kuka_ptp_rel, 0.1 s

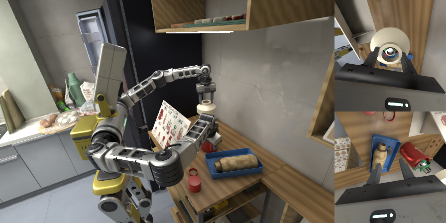R joints 101 38 -99 93 103 -62 26, 521 -85 1072, 20 39 -90, -48 84 26, 50. L joints 113 19 -113 43 -64 97 106, 590 218 1160, 0 0 -100, 100 -9 0, 59. Torso joints 467. Base. Camera 302 -752 1630, 3 89 -46, 99 -9 -12

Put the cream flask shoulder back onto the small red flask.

R: PTP_REL {A1 -2.60, A2 -3.30, A3 1.42, A4 -3.59, A5 0.18, A6 1.02, A7 -8.34}
L: PTP_REL {A1 -0.41, A2 -1.54, A3 -0.24, A4 -0.98, A5 0.99, A6 -0.37, A7 9.57}
L: GRIP(48.9)
